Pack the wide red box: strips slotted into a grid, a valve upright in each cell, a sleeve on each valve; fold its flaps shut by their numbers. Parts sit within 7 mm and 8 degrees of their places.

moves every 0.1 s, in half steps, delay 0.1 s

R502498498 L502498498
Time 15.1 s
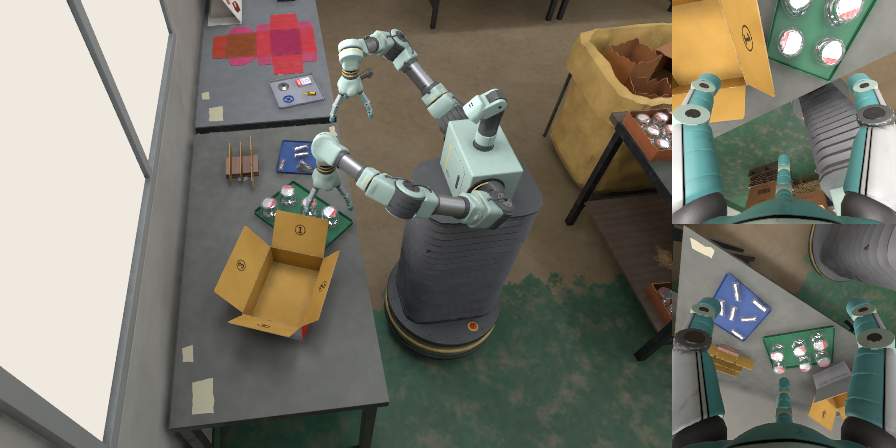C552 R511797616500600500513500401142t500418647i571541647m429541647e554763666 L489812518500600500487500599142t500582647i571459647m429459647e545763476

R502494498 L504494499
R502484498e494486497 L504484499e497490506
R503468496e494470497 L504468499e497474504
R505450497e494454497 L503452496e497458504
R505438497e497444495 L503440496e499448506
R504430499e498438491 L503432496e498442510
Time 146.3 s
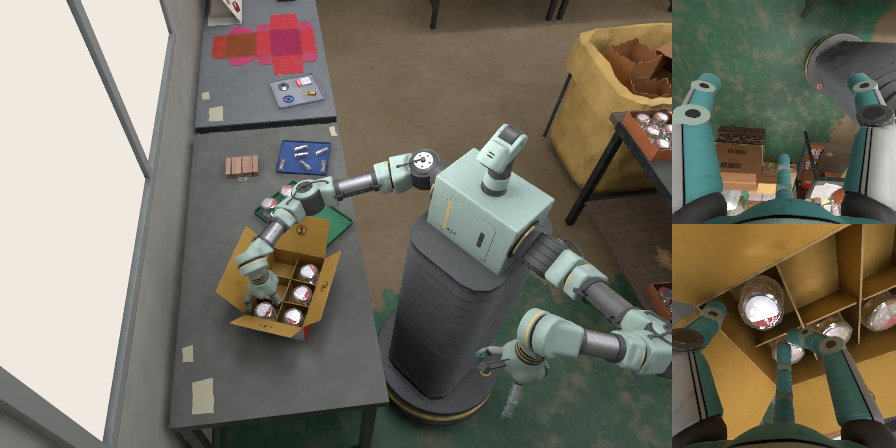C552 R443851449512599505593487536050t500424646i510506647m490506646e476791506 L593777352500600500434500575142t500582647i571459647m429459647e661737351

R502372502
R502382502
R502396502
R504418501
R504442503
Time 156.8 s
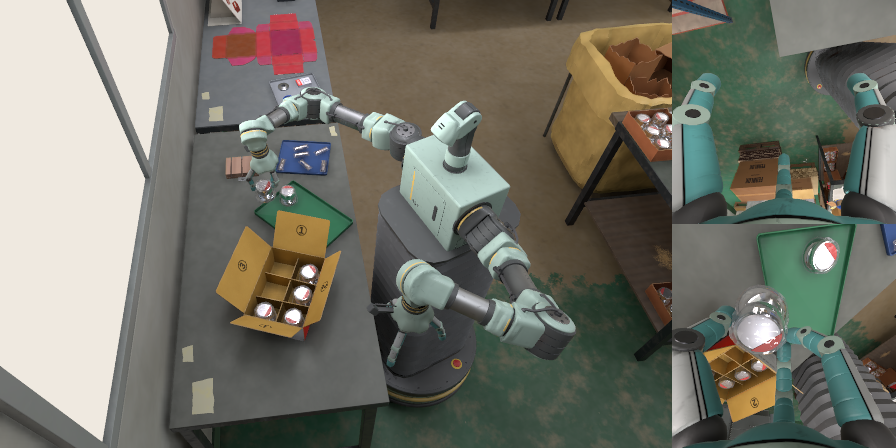C552 R441818544513599503597486520042t500434647i510504647m491505647e479774597 L538777380500600500456500590142t500582647i571459647m429459647e604737362

R515452369500492500500
R516464365500492500500
R517478363500494500500
R517486363498494500500e460486390
R517498363498494500500e465486385
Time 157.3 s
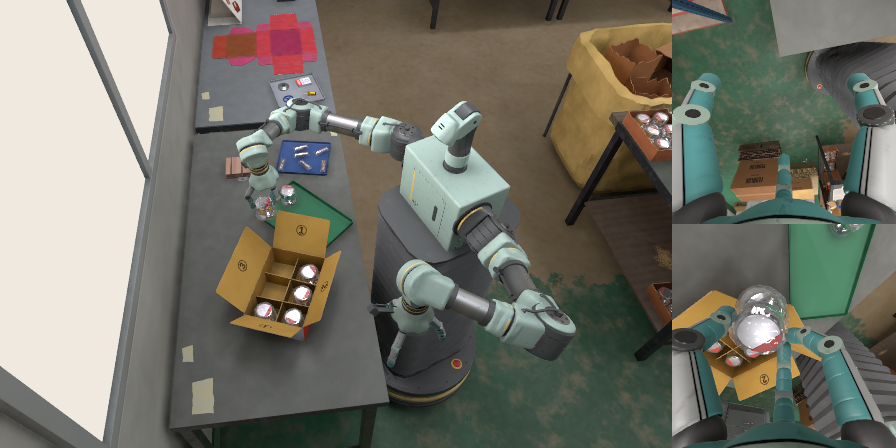C552 R444810516513599504596486526042t500434647i510504647m491505647e468769577 L538777380500600500456500590142t500582647i571459647m429459647e604737362

R518508363498492500500
R518524367500492502500
R517542371500492502500
R514564385500492502500
R514582397
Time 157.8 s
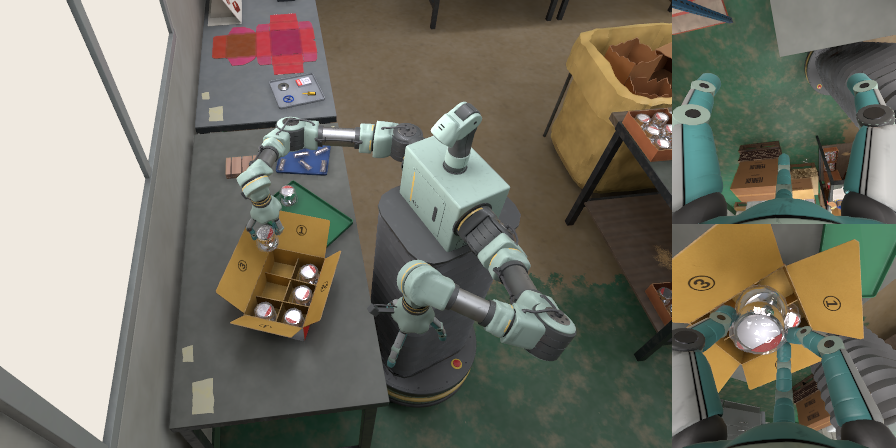C552 R447815487513599505594486531042t500434647i510504647m491505647e462769553 L538777380500600500456500590142t500582647i571459647m429459647e604737362

R511602421498494500500
R508614440498494500500
R505612464
R504598480498496502500e512572472
R503572493
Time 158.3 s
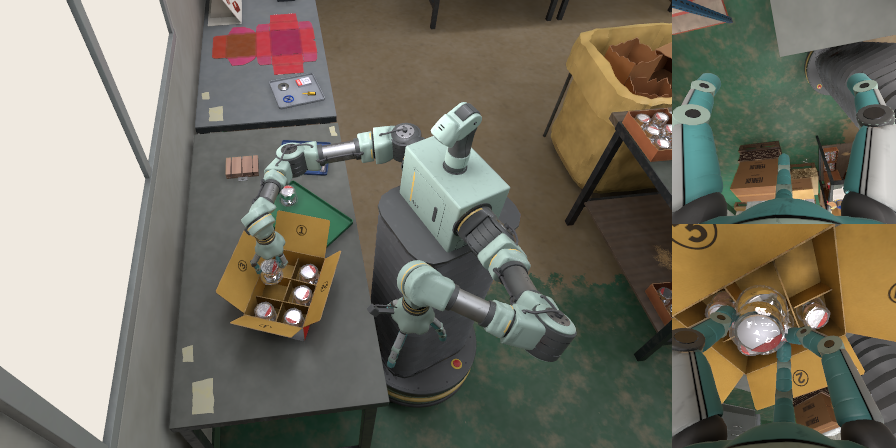C552 R449837472514599506593485535042t500434647i510504647m491505647e463782537 L538777380500600500456500590142t500582647i571459647m429459647e604737362

R502548498
R502524500
hold
R502500502
hold
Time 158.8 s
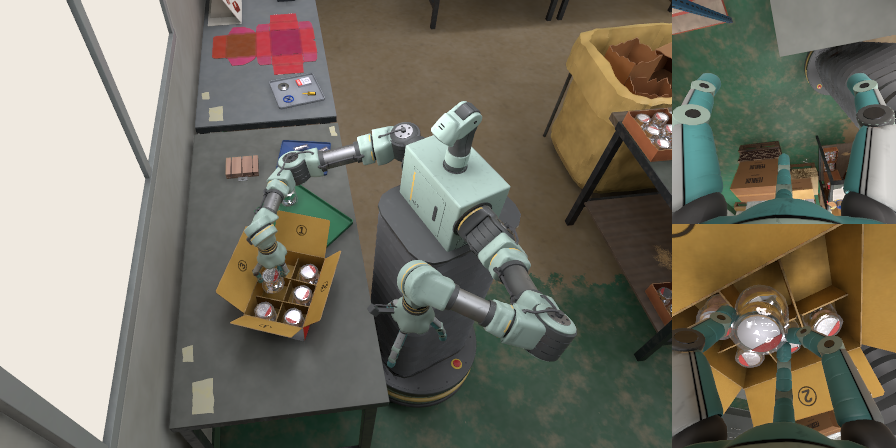C552 R449846471513599505592486536042t500434647i510504647m491505647e464790535 L538777380500600500456500590142t500582647i571459647m429459647e604737362

hold
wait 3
R501494506
hold
hold
hold
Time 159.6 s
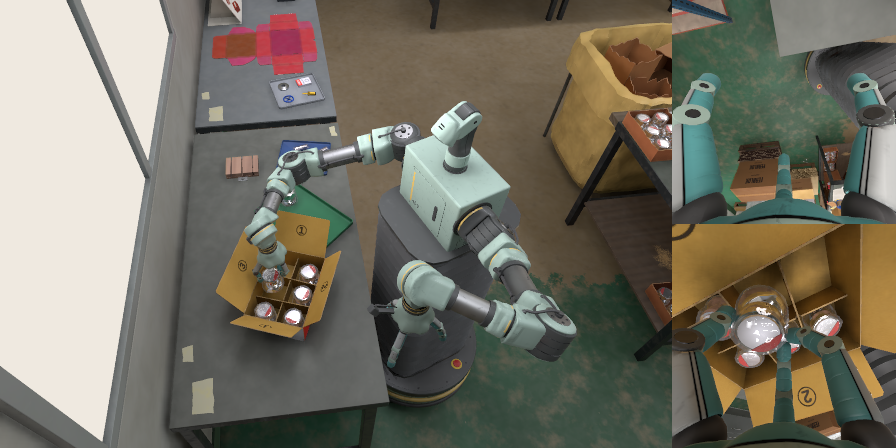C552 R449846472513599505592486536042t500434647i510504647m491505647e464790536 L538777380500600500456500590142t500582647i571459647m429459647e604737362

hold
R501504504
R501512504
R501528506
R499542506
R499554504
R501560504
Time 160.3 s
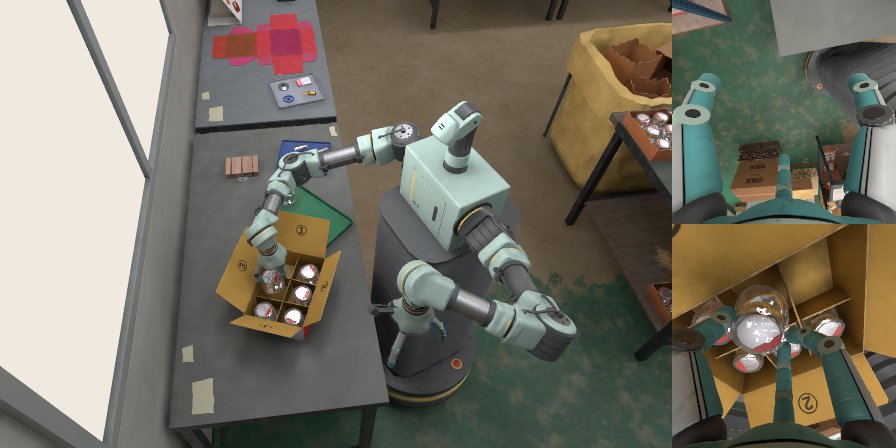C552 R449850472513599505592486536042t500434647i510504647m491505647e465793536 L538777380500600500456500590142t500582647i571459647m429459647e604737362

R502562502
R502556502
R502544502
R502530502
hold
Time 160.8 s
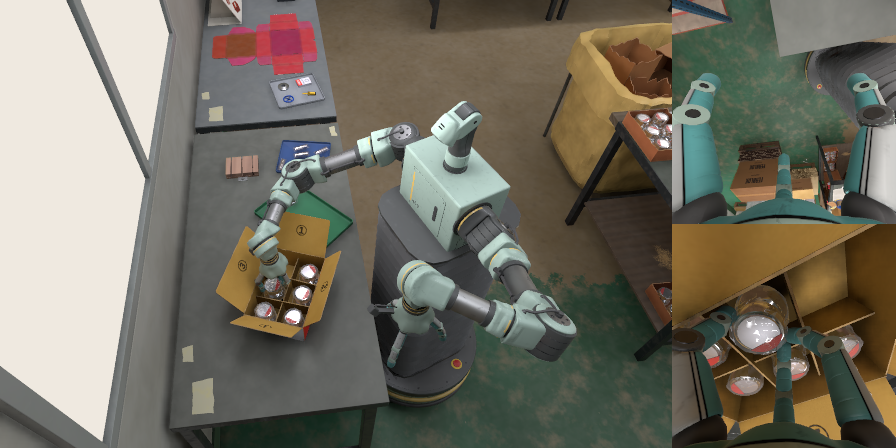C552 R449863472513599505592486536042t500434647i510504647m491505647e467800535 L538777380500600500456500590142t500582647i571459647m429459647e604737362

hold
hold
hold
Rt500492500i500504500m498501498
Ri500505500m495503499
Rt500490498i500507500m494504499
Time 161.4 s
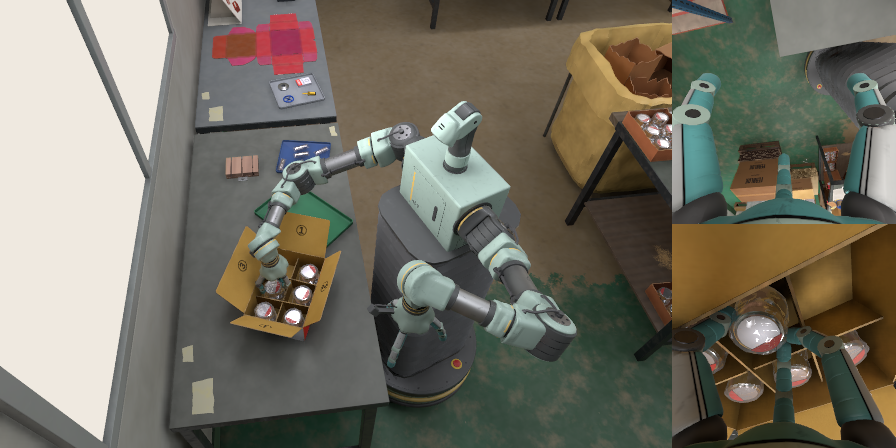C552 R449865472513599505592486536043t500433647i510504646m491505647e467801535 L538777380500600500456500590142t500582647i571459647m429459647e604737362

R501498504502500500500t500490498i501502500m497503500
Rt500495499i501498500m501500500
Rt500495500m503498501
hold
Rt500494499m502498500
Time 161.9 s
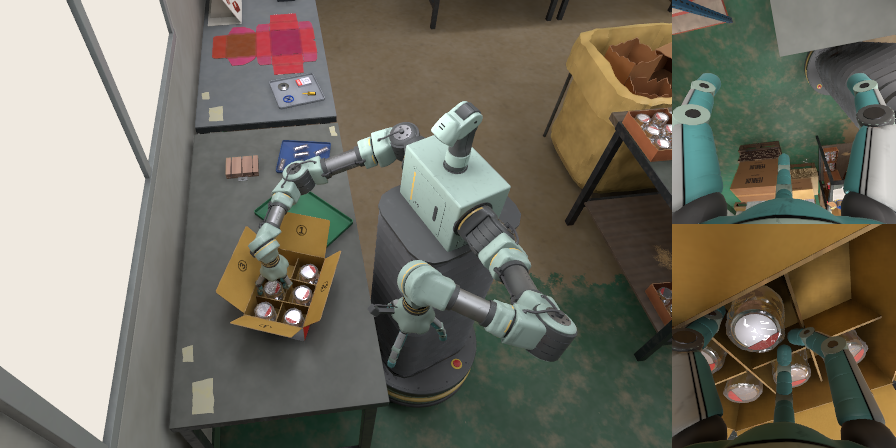C552 R449865472513599506592486536054t500422646i511507646m488508646e467801535 L539777380500600500456500590142t500582647i571459647m429459647e604737362

Rt500492498
Rt500491496i499499500
Rt500493496
Rt500496496
Rt500500497
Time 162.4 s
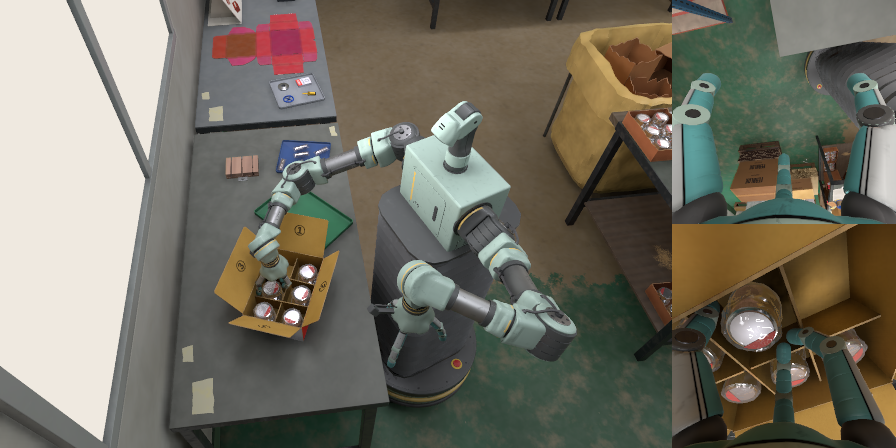C552 R449865472513599506592486536055t500417645i510506646m489506646e467801535 L538777380500600500456500590142t500582647i571459647m429459647e604736362

Rt500504499
Rt500507502
R502490502t500506503
R504482503t500504503
R504464503
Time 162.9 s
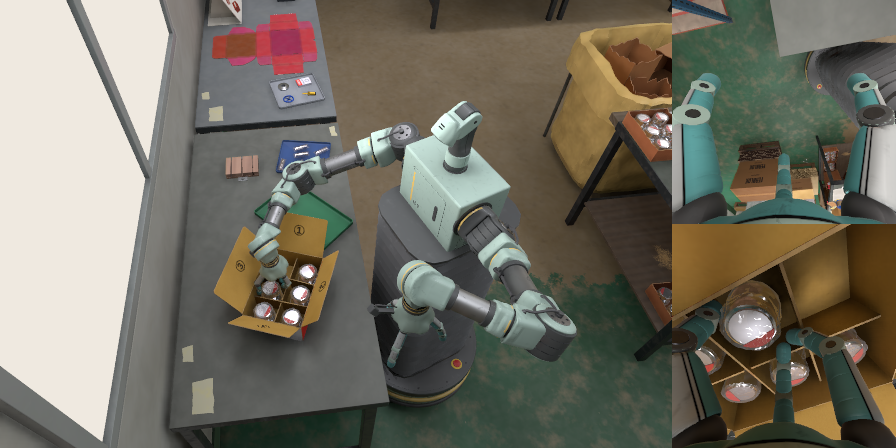C552 R449865472513599506592486536051t500422645i510506646m490506646e467801535 L538777380500600500456500590142t500582647i571459647m429459647e604737362

R502446502t500502502
R501420504t500502502
R501396504t500499500
R502374511498502500500t500499499e482430509
R503362517498506500500t500500499e483424513
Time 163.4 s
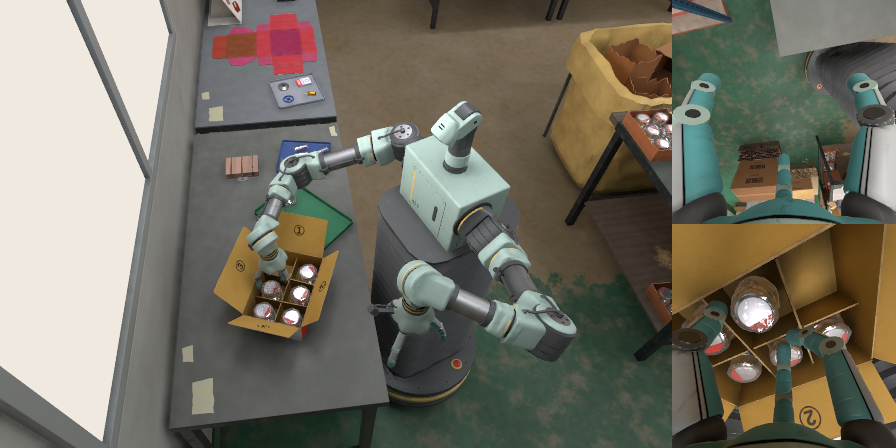C552 R449853472512599506592486536050t500424647i510506646m490506646e465793536 L538777380500600500456500590142t500582647i571459647m429459647e604737362

R504362531500516500500e487428526
R503366547500528502500
R504382572500538502500
R506402597500542502500
R507434620500544502500
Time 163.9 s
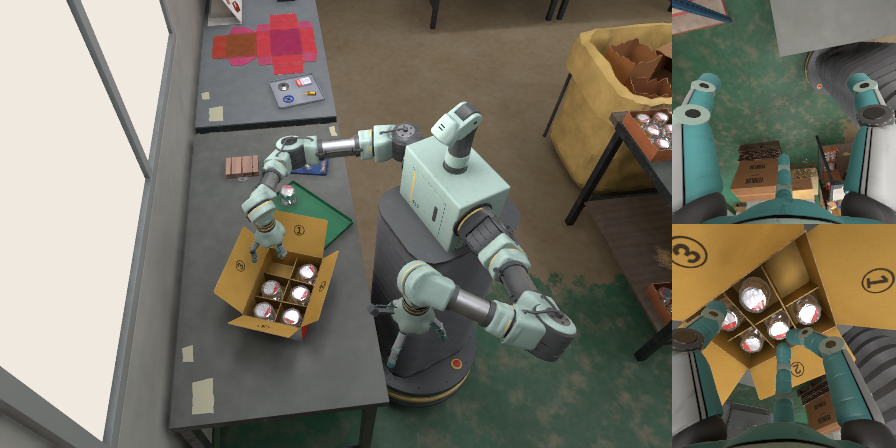C552 R449825479512599503597488523050t500424646i510506646m490506646e462778544 L538777380500600500456500590142t500582647i571459647m429459647e604737362

R509468634500546500500
R509498640500546500500
R511518643500546500500
R509528642500546500500
R509532640500546500500
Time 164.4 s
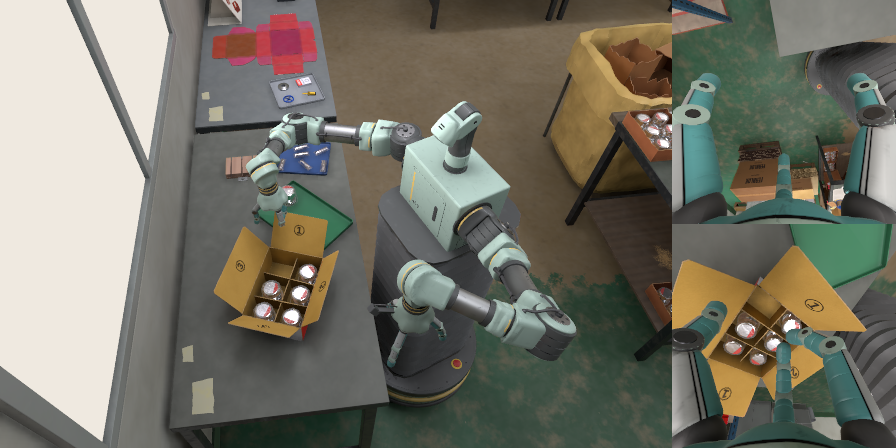C552 R450818506511599499599489490050t500424646i510506646m490506646e466778571 L538777380500600500456500590142t500582647i571459647m429459647e604737362

R509534640500546500500
R510536638500546500500
R510540638500546500500
R510542636500546498500
R511548634500546498500
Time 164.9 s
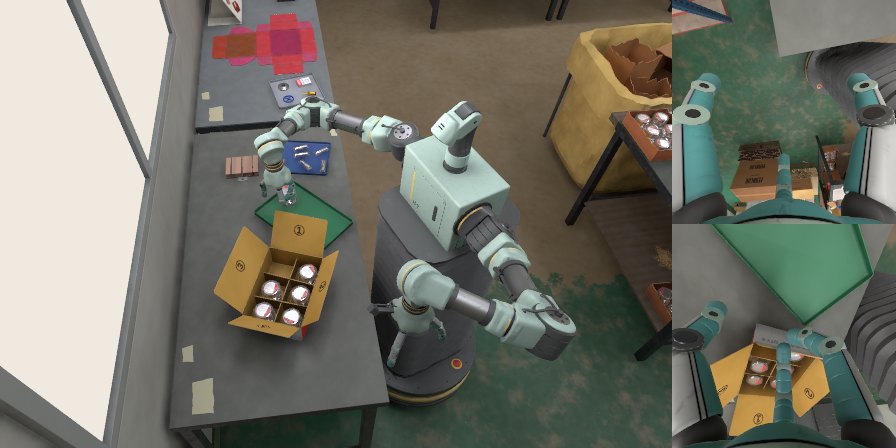C552 R451826535510599495590489457050t500424646i510506646m490506646e480782598 L538777380500600500456500590142t500582647i571459647m429459647e604737362

R509552632500546498500
R510560628498546498500
R509568620498544498500
R508576604498538498500
R507580579500528500500
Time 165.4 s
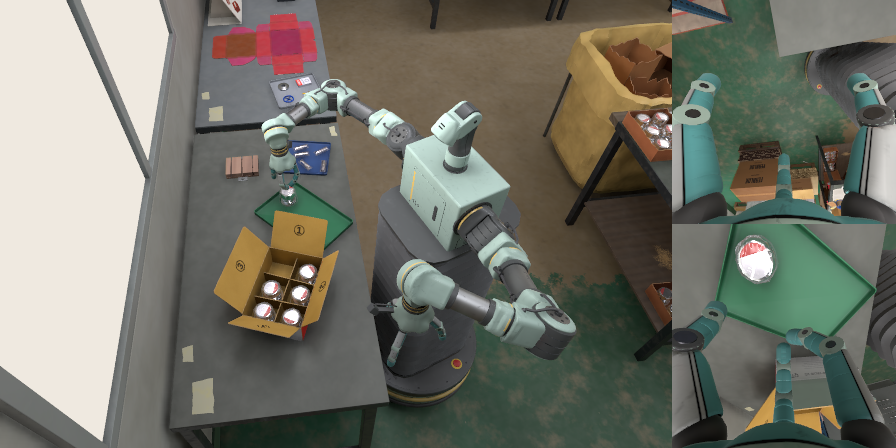C552 R453838563510599491570486430050t500424646i510506646m490506646e498779617 L538777380500600500456500590142t500582647i571459647m429459647e604737362

R504570552500516500500
R503552527500508500500
R504532511
hold
hold
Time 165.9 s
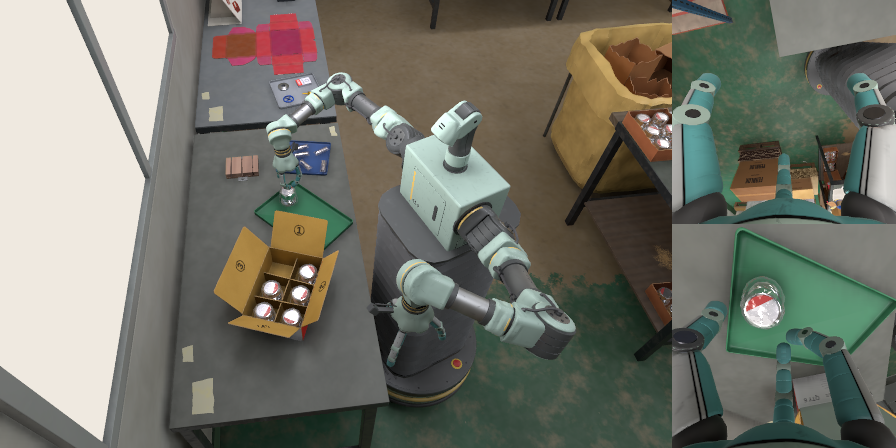C552 R453852574509599489560486421050t500424646i510506646m490506646e504777620 L538777380500600500456500590142t500582647i571459647m429459647e604737362

hold
hold
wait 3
R501496496
hold
hold
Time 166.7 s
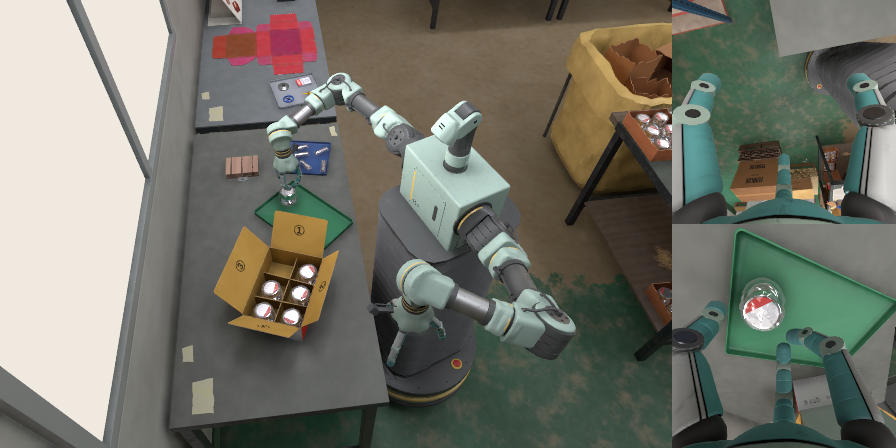C552 R453853574509599489560486421050t500424646i510506646m490506646e504777620 L538777380500600500456500590142t500582647i571459647m429459647e604737362

R502498498
hold
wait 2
R504506499
R507516497
R509534494
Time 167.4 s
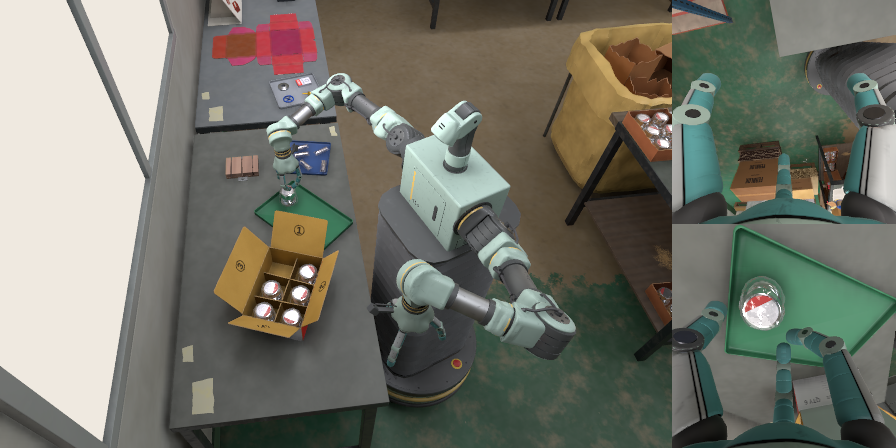C552 R453854573509599489560486421050t500424646i510506646m490506646e503778620 L538777380500600500456500590142t500582647i571459647m429459647e604737362

R510546492
R507550493
R505546497
R500534502
R499522506
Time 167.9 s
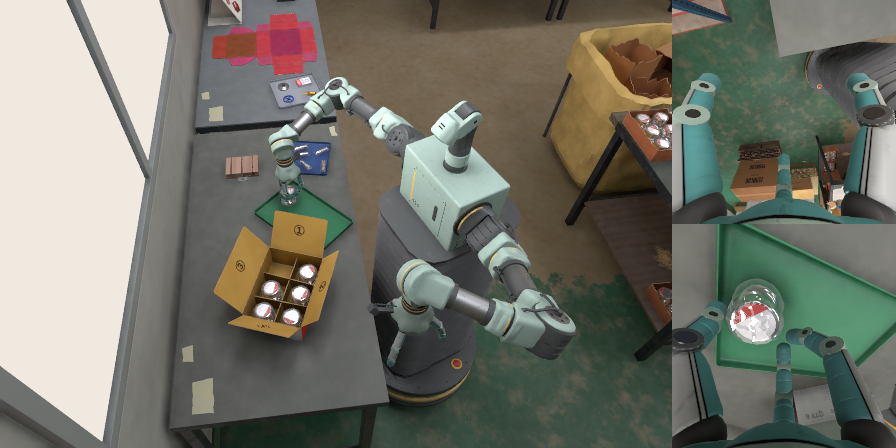C552 R454863572509599489560486422050t500424646i510506646m490506646e502781619 L538777380500600500456500590142t500582647i571459647m429459647e604737362

R499510506
hold
hold
R502498500
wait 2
Rt500514500i499499500m502499500
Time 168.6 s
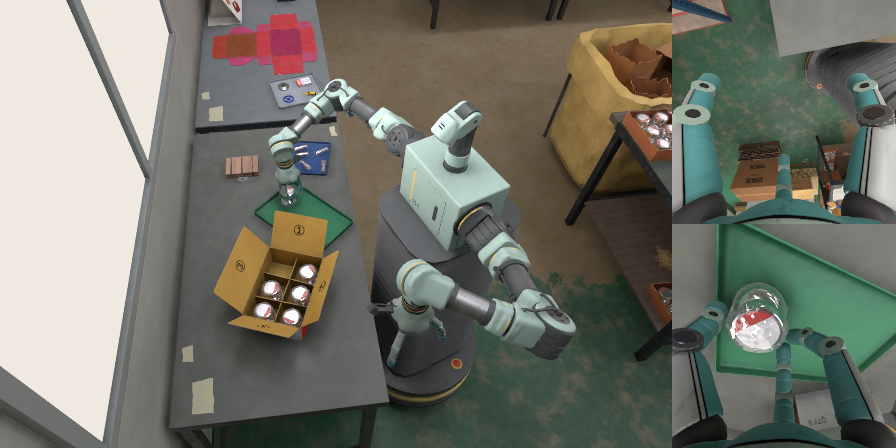C552 R454866573509599489560486422050t500424646i510506646m490506646e502782619 L538777380500600500456500590142t500582647i571459647m429459647e604737362

hold
Rt500512500
Rt500515499i498498500m502498500
Rt500519499i497496500m503496499
Rt500521499i496493499m504493498
